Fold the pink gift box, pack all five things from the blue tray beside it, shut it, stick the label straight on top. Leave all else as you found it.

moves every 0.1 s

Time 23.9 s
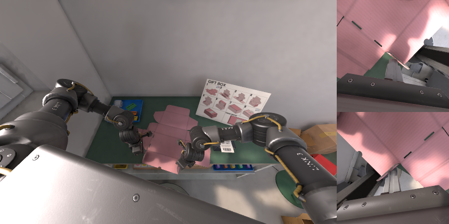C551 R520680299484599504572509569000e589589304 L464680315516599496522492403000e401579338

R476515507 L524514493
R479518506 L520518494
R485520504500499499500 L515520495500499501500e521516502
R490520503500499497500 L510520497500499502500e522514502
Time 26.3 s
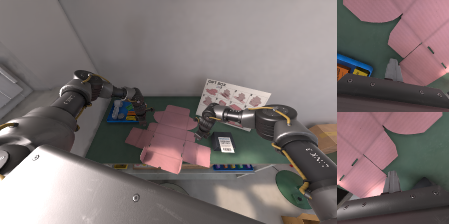C551 R556686340500600500572500569000e592581306 L456686369500600500524500403000e418574346

hold
R500508501500499500500 L501508501
R499516501 L502516501
R498516501 L502516499
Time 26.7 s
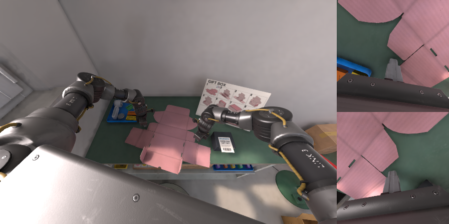C551 R556690340500600500572500570000e591583305 L456690369500600500524500403000e419577345

R497510502 L502510499
R495505501 L505505498
R493502501 L508502497
R493502502 L509502497
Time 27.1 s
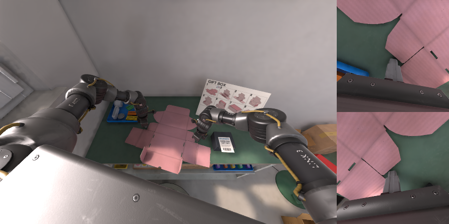C551 R554692341501600500572500569000e588586306 L458692369500600500524500403000e421579346

R493501503 L508501498
R494499502 L506499498
R495496502 L504496499e502495502
R494490502 L504491498
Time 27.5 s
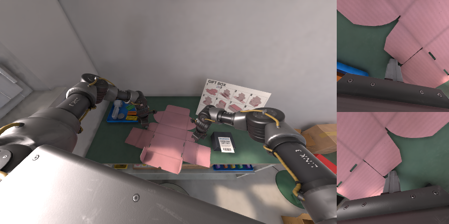C551 R553691340501600500572499569000e587585305 L459691368499600500524501403000e422578345

R492485502 L506485498
R490481502501500503500 L509481497499500497500
R487479503501500506500 L512479497498500494500
R483478505502500508500 L517479495498500492500
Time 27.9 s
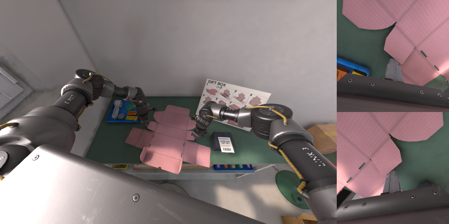C551 R551685341499600500572501569000e589581307 L460685368501600500524499403000e419574346

R478480506503500510500 L522480494497500490500
R473484507503500511500e508493500 L528484493497500489500
R471491508503500510500 L530491492497500490500
R473500509502500506500 L528499492498500493500
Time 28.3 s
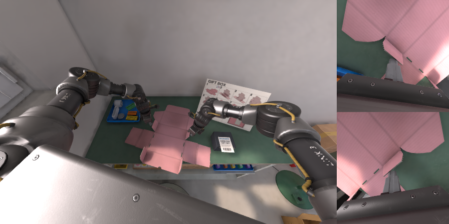C551 R541677344485599504571508570000e592578307 L471677364515599496524492403000e416571346

R473507508501500503500 L527507492e517506503
R472511507 L527511492
R474512507 L526513492
R479516506 L522516493
